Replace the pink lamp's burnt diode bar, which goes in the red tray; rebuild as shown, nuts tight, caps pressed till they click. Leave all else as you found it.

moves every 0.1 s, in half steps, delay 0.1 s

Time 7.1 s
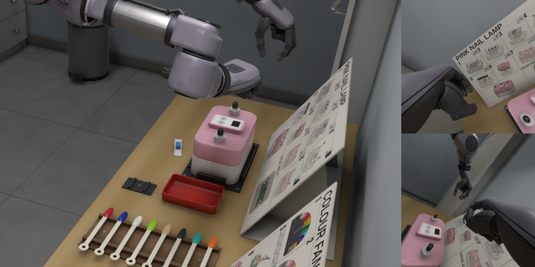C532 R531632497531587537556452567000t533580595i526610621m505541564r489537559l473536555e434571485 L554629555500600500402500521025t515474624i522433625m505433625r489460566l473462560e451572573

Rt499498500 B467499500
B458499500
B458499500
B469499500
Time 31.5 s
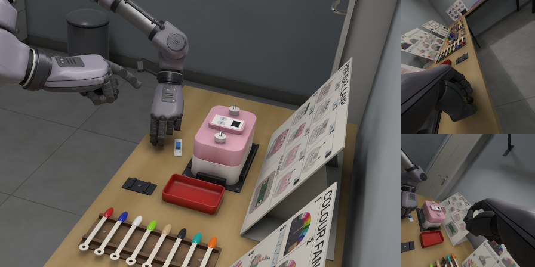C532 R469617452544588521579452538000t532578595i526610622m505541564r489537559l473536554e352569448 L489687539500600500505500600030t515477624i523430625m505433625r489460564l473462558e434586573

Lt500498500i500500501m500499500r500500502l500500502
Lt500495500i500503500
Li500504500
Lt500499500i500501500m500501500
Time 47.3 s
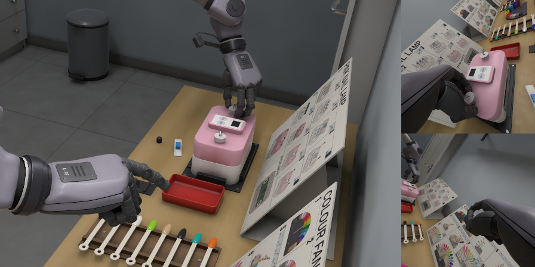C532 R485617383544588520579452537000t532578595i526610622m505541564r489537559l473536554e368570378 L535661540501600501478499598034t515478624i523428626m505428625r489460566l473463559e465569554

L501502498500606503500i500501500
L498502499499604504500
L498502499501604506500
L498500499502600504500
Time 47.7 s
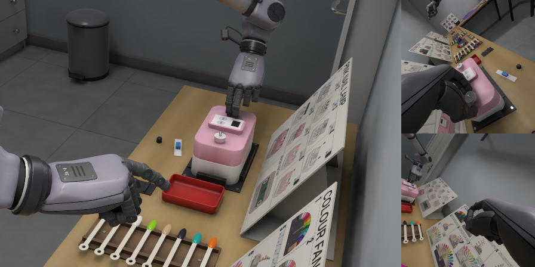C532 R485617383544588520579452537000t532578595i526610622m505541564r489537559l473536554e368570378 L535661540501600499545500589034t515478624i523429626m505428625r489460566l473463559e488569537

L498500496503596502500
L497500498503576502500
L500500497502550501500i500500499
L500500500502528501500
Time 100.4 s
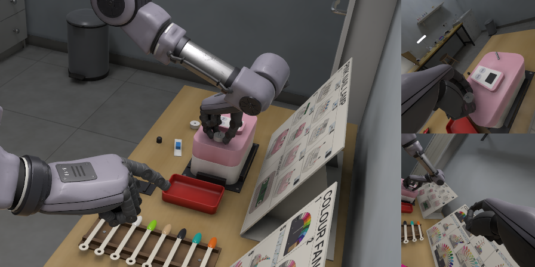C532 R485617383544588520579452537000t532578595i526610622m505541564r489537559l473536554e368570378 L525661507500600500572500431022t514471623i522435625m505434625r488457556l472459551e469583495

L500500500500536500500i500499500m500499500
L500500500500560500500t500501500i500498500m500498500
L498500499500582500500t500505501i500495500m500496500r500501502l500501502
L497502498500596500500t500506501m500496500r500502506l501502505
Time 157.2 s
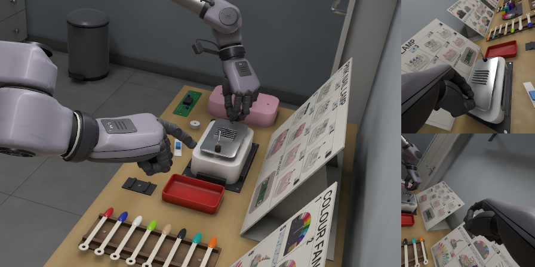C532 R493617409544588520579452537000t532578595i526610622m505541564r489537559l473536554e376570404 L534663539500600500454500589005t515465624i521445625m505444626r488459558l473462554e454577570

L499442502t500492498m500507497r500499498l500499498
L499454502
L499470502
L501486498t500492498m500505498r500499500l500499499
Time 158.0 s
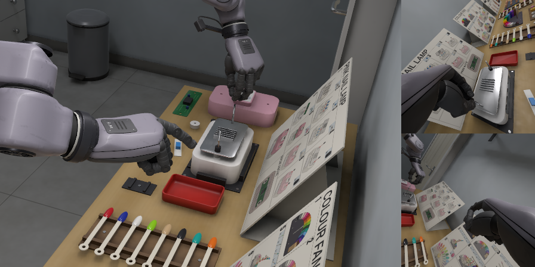C532 R493617409544588520579452537000t532578595i526610622m505541564r489537559l473536554e376570404 L534652540500600500454500589006t515466624i521446624m505444626r488457556l472460551e452573576

hold
L499490502t500495499i500502500m500504498l500500501
L493484503t500496499i500501500r500500501
L481488509r500501502l500501502
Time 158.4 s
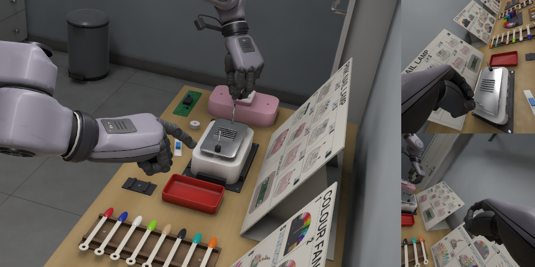C532 R493617409544588520579452537000t532578595i526610622m505541564r489537559l473536554e376570404 L533650540500600500454500589006t515467624i521445625m505445625r488457556l472460551e451572578

L470498515t500496499m500503499
L451518524r500501502l500501502
L439538527t500497499
L429554533i500501500
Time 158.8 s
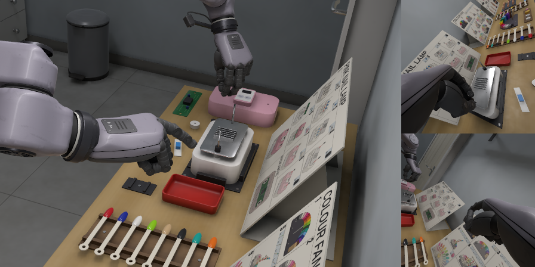C532 R493617409544588521579452537000t532578595i526610622m505541564r489537559l473536554e376570404 L524653544500600500454500589007t515467624i521445625m505444626r488459559l473461554e445568582

L428560535r500500501
L431566531l500500501
L433572531
L441574527
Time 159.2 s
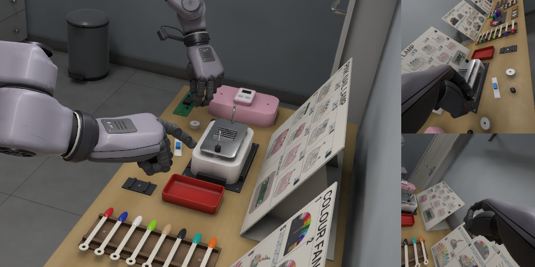C532 R493617409544588520579452537000t532578595i526610622m505541564r489537559l473536554e376570404 L507670552500600500454500589007t515467624i521445625m505444626r488459560l473461555e438567582

L448574524
L464570516
L481560509
L495544504t500495499
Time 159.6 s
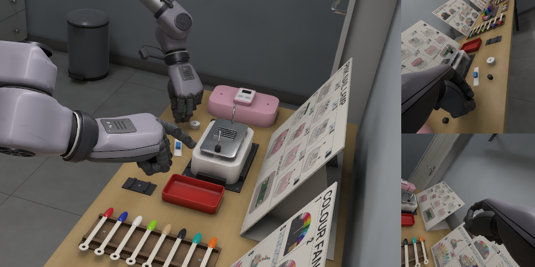C532 R493617409544588520579452537000t532578595i526610622m505541564r489537559l473536554e376570404 L500684555500600500454500589007t515467624i521445625m505444626r488459560l473461555e441572576

L499526502l500500499
L499512502t500496499
Lt500497499
hold
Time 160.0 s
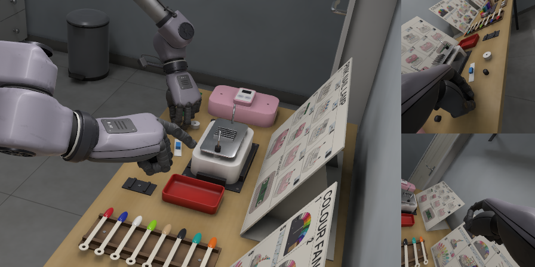C532 R493617409544588520579452537000t532578595i526610622m505541564r489537559l473536554e376570404 L500686556500600500454500589007t515467624i521445625m505444626r488459560l473461554e443574574

Lt500496499l500500501
Lt500497500m500502499
Lt500499500m500501500l500501500
Lt500501500i500499500m500499500l500500499
hold
Lt500501500i500498500m500499500
Lt500502500m500498500
Lt500504500i500496500m500496500
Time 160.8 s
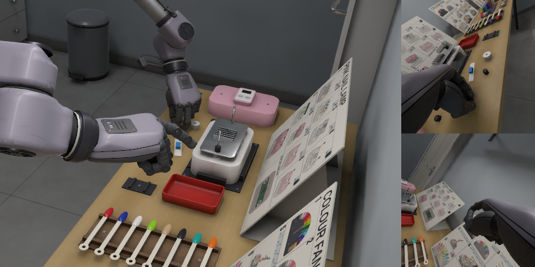C532 R493617409544588520579452537000t532578595i526610622m505541564r489537559l473536554e376570404 L500686556500600500454500589008t515468624i521444625m505444625r488459560l473461554e443574574

Lt500509500i501490500m500490500r500501502l500501502
Lt500510500i501487500m500488500r500501504l500501504
Lt500510500i501488500m500489500r500501505l500501504
L500500500i501492500l500500503
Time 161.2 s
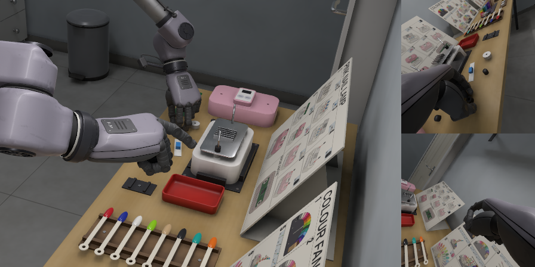C532 R493617409544588520579452537000t532578595i526610622m505541564r489537559l473536554e376570404 L500687556500600500454500589027t515476624i522434625m505433625r489460563l473462556e443574574

L500490500t500498500i500498500m500499500r500500502l500500502
L501476498t500490500i500504500m500504500r500500499l500501500
L503456492500502500500m500505500r500500497l500500498
L507440483500504500500t500501500i500499500m500500501r500500501l500500501
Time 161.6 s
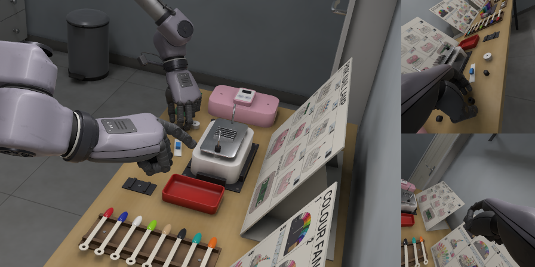C532 R493617409544588520579452537000t532578595i526610622m505541564r489537559l473536554e376570404 L500681555500600500455500589023t515471624i522432625m505433625r489460564l473463558e440571577

L518432464500512500500t500501501i500500501m500501501
L529432442500518500500t500500501m500501499
L538434426500522500500t500494499i500503500m500503499r500500498l500500498
L538440424500524500500t500499500m500501500r500500501l500501500
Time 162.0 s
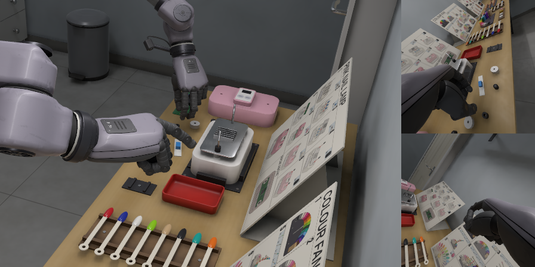C532 R493617409544588520579452537000t532578595i526610622m505541564r489537559l473536554e376570404 L506667544500600500466500594023t515471624i522433626m505434625r489460565l473462559e436570577

L541446419498526499500t500502500m500499501r500500501l500500501
L542452414499526502500m500499500
L543454413499526502500
L542456414500526500500
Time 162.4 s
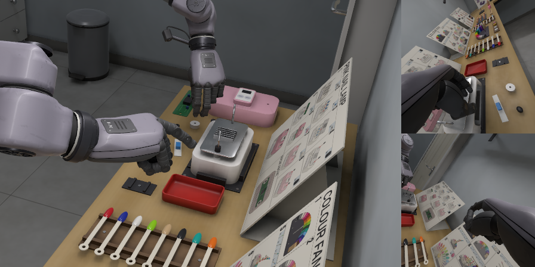C532 R493617409544588520579452537000t532578595i526610622m505541564r489537559l473536554e376570404 L515655525500600500485500599024t515473624i522434625m505434625r489460566l473462560e441577566

L539460422500524500500
L535466427500522500500
L528486444500518500500
L518506461499512502500
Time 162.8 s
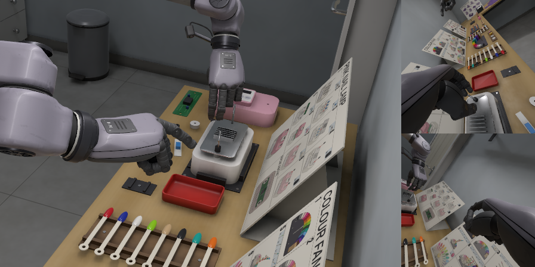C532 R493617409544588520579452537000t532578595i526610622m505541564r489537559l473536554e376570404 L523649510501600500501500600024t515473624i522434625m505434625r489460566l473462560e449584550

L510518480499506502500
L506522492500504500500
L501518498
L500510500
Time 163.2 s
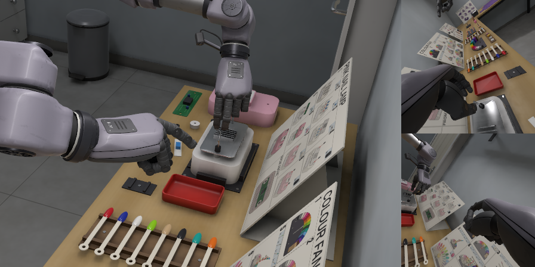C532 R493617409544588520579452537000t532578595i526610622m505541564r489537559l473536554e376570404 L524653508500600500505500600024t515473624i522434625m505434625r489460566l473462560e452585545

hold
L499504502
hold
hold
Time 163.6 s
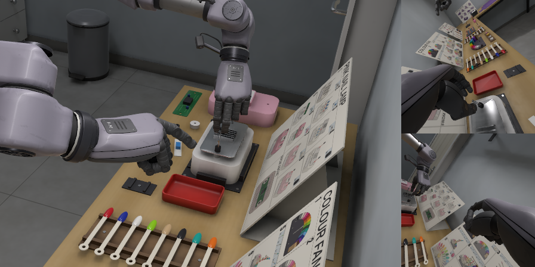C532 R493617409544588520579452537000t532578595i526610622m505541564r489537559l473536554e376570404 L524654508500600500505500600024t515473624i522434625m505434625r489460566l473462560e452585545

hold
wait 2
L501508498
L501518498
L501532498
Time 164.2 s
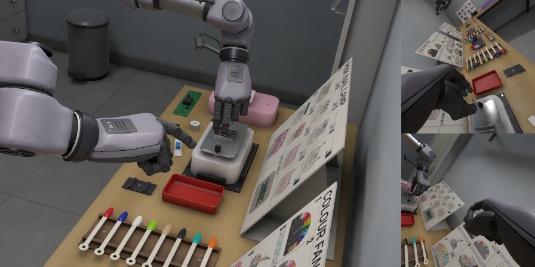C532 R493617409544588520579452537000t532578595i526610622m505541564r489537559l473536554e376570404 L524656508500600500505500600024t515473624i522434625m505434625r489460566l473462560e453585545

L500544500
L500546500
L500544500
L500536500
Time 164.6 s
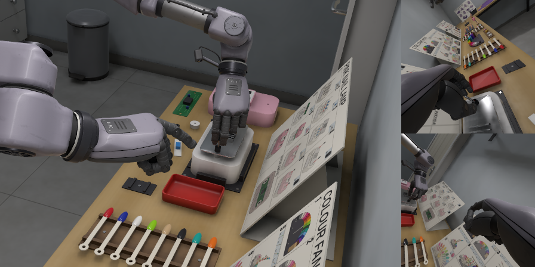C532 R493617409544588520579452537000t532578595i526610622m505541564r489537559l473536554e376570404 L524665508500600500505500600024t515473624i522434625m505434625r489460566l473462560e456585542

L500524500
L500512500
hold
hold
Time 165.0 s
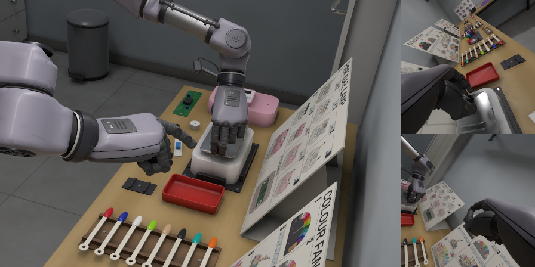C532 R493617409544588520579452537000t532578595i526610622m505541564r489537559l473536554e376570404 L524669508500600500505500600024t515473624i522434625m505434625r489460566l473462560e457585542

L500500500
Lt500498500i500501500m500501500
Lt500495500i500504500m500504500
Lt500495500m500504500
Lt500495500i500504500m500504500
Lt500496500i500504500m500504500
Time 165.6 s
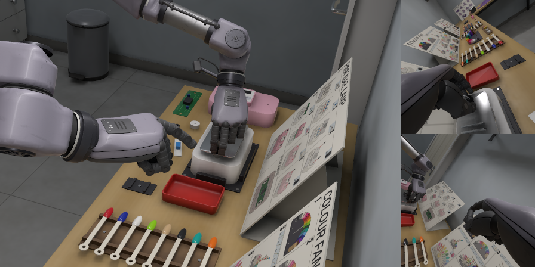C532 R493617409544588520579452537000t532578595i526610622m505541564r489537559l473536554e376570404 L524669508500600500505500600015t515468624i522438625m505438625r489460566l473462560e457585542

Lt500496500i500504500m500504500
Lt500496500i500505500m500505500
Lt500495500i500505500m500505500
Lt500500499i500505500m500499500
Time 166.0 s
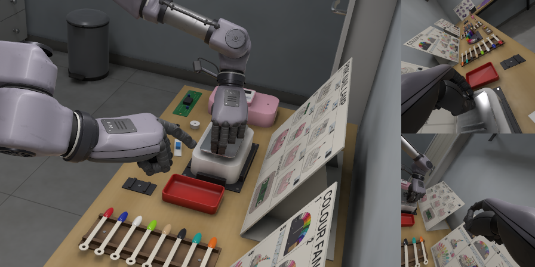C532 R493617409544588520579452537000t532578595i526610622m505541564r489537559l473536554e376570404 L524668508500600500505500600007t515465625i521443626m505442626r489460566l473462560e457585542

Lt500496498i500501499m500501499
Lt501492497i500502498m500503498r500500498l500500498
Lt501490497m500505498r500500497
Li500503499r500500497l500500497
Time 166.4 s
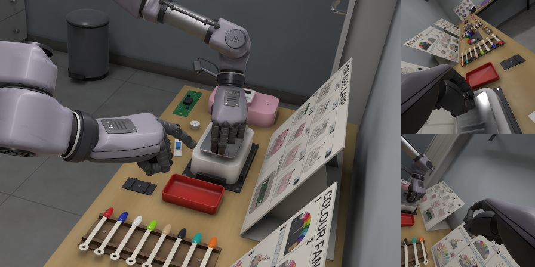C532 R493617409544588520579452537000t532578595i526610622m505541564r489537559l473536554e376570404 L524669508500600500505500600006t515464624i521443625m505442625r489460564l473462558e457585542

L500492500t501492498i500504499r500500497
L500482500r500500497l500500498
L500468500r500500497l500500498
L500456500r500500497l500500498
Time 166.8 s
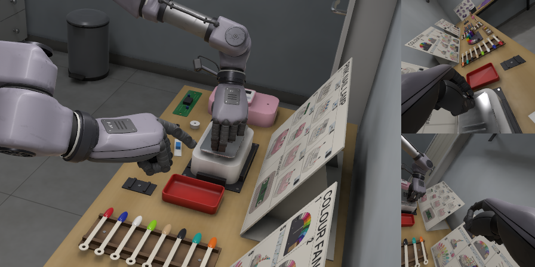C532 R493617409544588520579452537000t532578595i526610622m505541564r489537559l473536554e376570404 L524665508500600500505500600005t515464624i521443625m505442625r489460560l473462556e455585543

L500446500t501491498r500499497l500500498
L500444500t501491497i500505498m500505498l500499498
L501454498t501490497r500499498l500499498
L500470500t501489497m500506498r500499498l500499498
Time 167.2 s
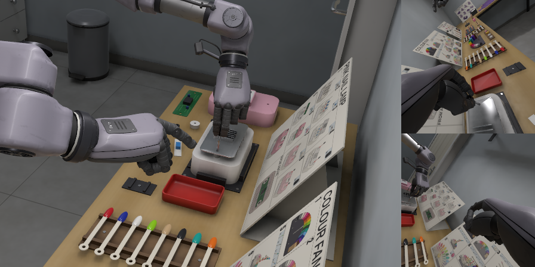C532 R493617409544588520579452537000t532578595i526610622m505541564r489537559l473536554e376570404 L524653508500600500505500600005t515463624i521443625m505443625r488459557l473461553e452585545

L500486500l500499498
Lr500499499
hold
L500500500
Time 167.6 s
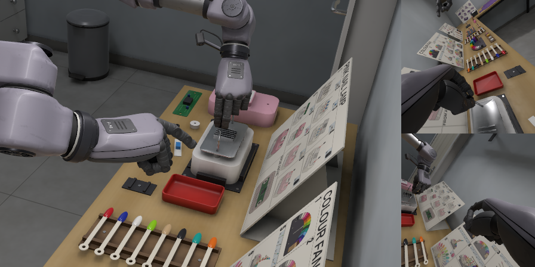C532 R493617409544588520579452537000t532578595i526610622m505541564r489537559l473536554e376570404 L524652508500600500505500600005t515463624i521443625m505443625r488457556l472461551e452585546

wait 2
L497490500t501491497i500505499m500505498l500499500
L493482500t501493497i500504499m500504498
L479490502t501493498
L462506502t500494498r500500501
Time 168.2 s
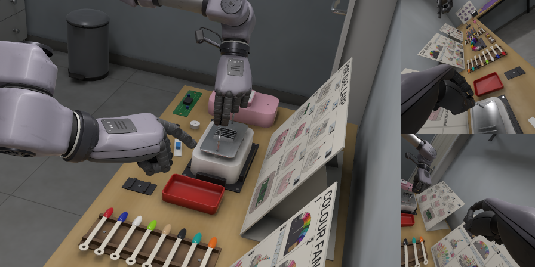C532 R493617409544588520579452537000t532578595i526610622m505541564r489537559l473536554e376570404 L522649508500600500505500600005t515463624i521443625m505443625r488457556l472460551e449584547

L442528502i500503499
L428546505m500503498l500501501
L419560506t501494498r500500501
L418568505m500503499
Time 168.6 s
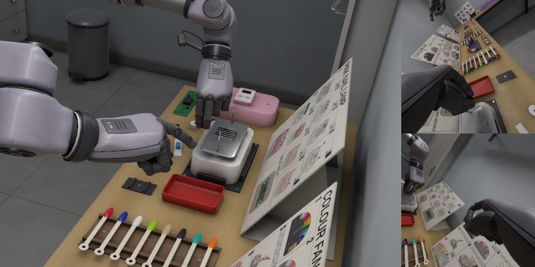C532 R493617409544588520579452537000t532578595i526610622m505541564r489537559l473536554e376570404 L507658509500600500505500600006t515464624i521443625m505442625r488457557l472460552e438583546

L424574502r500501501l500500501
L436574503
L450566504
L466556503r500500501
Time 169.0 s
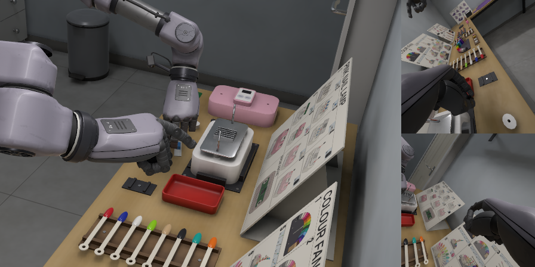C532 R493617409544588520579452537000t532578595i526610622m505541564r489537559l473536554e376570404 L493674509500600500505500600006t515464624i521443625m505442625r488458558l472460553e432581544

L484550501
L494552501
L497542500
L500528500
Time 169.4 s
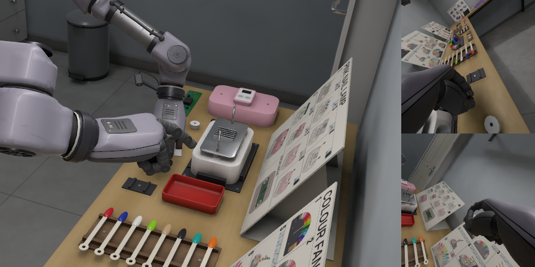C532 R493617409544588520579452537000t532578595i526610622m505541564r489537559l473536554e376570404 L491685510500600500505500600006t515464624i521443625m505442625r488458559l472460553e436583542

L500514500
hold
hold
Lt500496499i500502499m500502499
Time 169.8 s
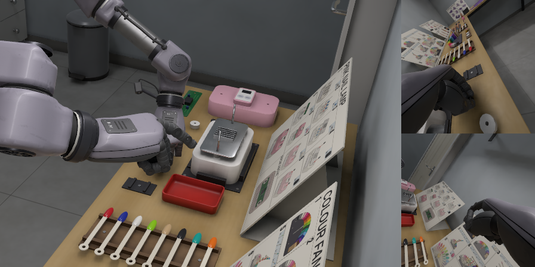C532 R493617409544588520579452537000t532578595i526610622m505541564r489537559l473536554e376570404 L491686510500600500505500600006t515464624i521443625m505442625r488458559l472460553e437583541

L500500500500498500500t500499500i500501500m500501500
Lt500501500i500499500m500499500
hold
Lt500501500i500499500m500499500
Lt500501500i500499500m500499500
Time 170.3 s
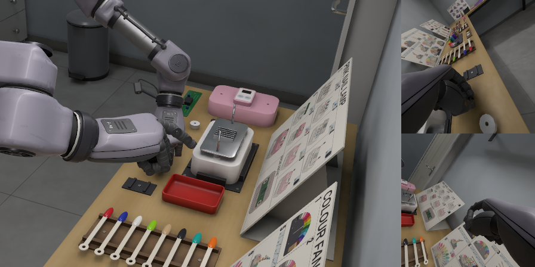C532 R493617409544588520579452537000t532578595i526610622m505541564r489537559l473536554e376570404 L491686510500600500504500600008t515465624i521442625m505441625r488458559l472460553e437583541

Lt500503500i500497500m500497500
Lt500508500i501493500m500492500r500501502l500501502
L500488500t500513500i501490500m500490500r500501505l500501504
L502472501t500517499i501489500m500490500r500501505l500501504
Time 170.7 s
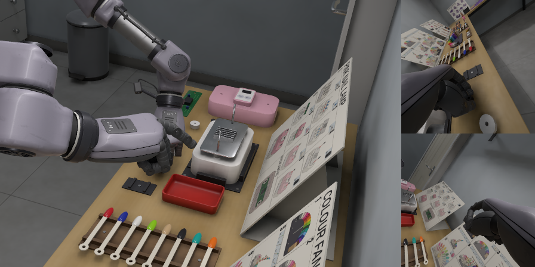C532 R493617409544588520579452537000t532578595i526610622m505541564r489537559l473536554e376570404 L491685510500600500504500600023t515473624i522435625m505434625r489459561l473461555e436583542

L508448503500502500500t500512500i501489500m500490500r500501504l500501504
L518428506500504500500t500507500i501491500m500491500r500501503
L539418514500508500500r500500502
L560416523500512500500i500497500l500500501
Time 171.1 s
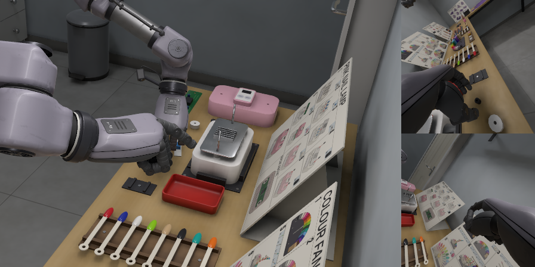C532 R493617409544588520579452537000t532578595i526610622m505541564r489537559l473536554e376570404 L495671511500600500507500600047t515485624i523423625m505422625r489460566l473462559e432581546

L576422528500516500500
L585430529499516502500
L591440531499518502500
L590452533500518500500
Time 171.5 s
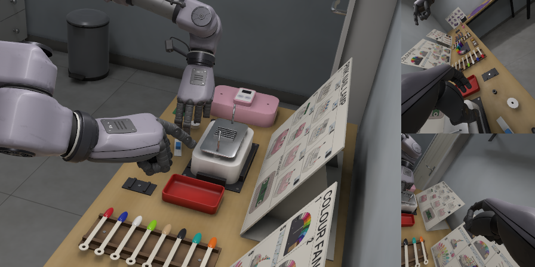C532 R493617409544588520579452537000t532578595i526610622m505541564r489537559l473536554e376569404 L510657516500600500517500599048t515485624i523422625m505421625r489460566l473462559e446582555

L582474530500516500500
L567496523499512502500
L550516516500510500500
L529530511
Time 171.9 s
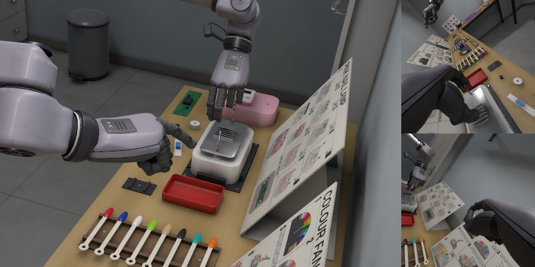C532 R493617409544588520579452537000t532578595i526610622m505541564r489537559l473536554e376570404 L526653522500600499528501596048t515485624i523422625m505422625r489460566l473462559e462582557

L514534505500502500500
L506530502500502500500
L502522501
L498512499
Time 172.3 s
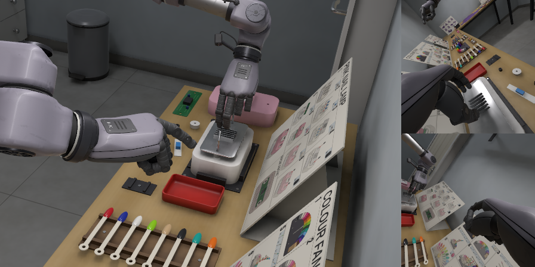C532 R493617409544588520579452537000t532578595i526610622m505541564r489537559l473536554e376570404 L529660524500600500530501595048t515485624i523422625m505421625r489460566l473462559e466583554

L500506500
hold
L500500500
hold
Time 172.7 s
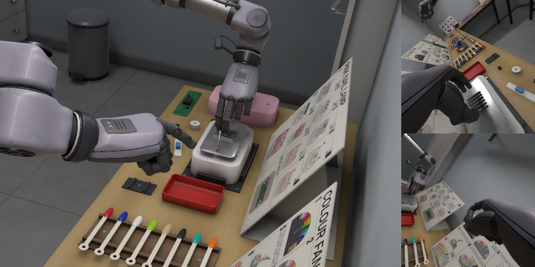C532 R493617409544588520579452537000t532578595i526610622m505541564r489537559l473536554e376570404 L529661523500600500530500595048t515485624i523422625m505421625r489460566l473462559e466583553

hold
hold
hold
L500508500
L500516500
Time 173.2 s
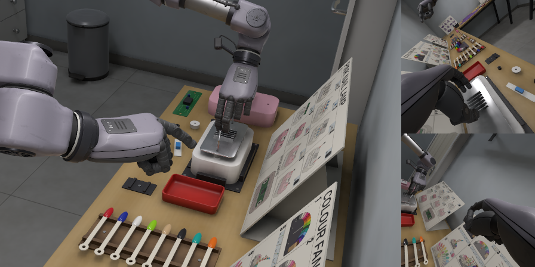C532 R493617409544588520579452537000t532578595i526610622m505541564r489537559l473536554e376570404 L529662523500600500530500595048t515485624i523422625m505421625r489460566l473462559e466583553

L500526500
L500532500
L500528500
L500518500
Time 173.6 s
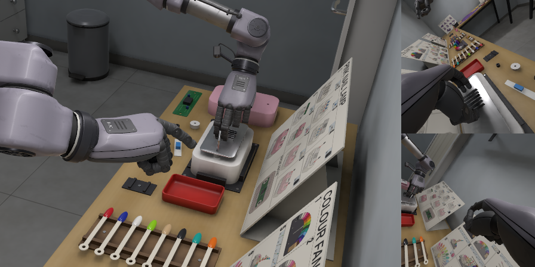C532 R493617409544588520579452537000t532578595i526610622m505541564r489537559l473536554e376570404 L529668523500600500530500595048t515485624i523422625m505421625r489460566l473462559e469583550

hold
hold
hold
Lt500498500i500502500m500502500
Lt500494500i500505500m500505500
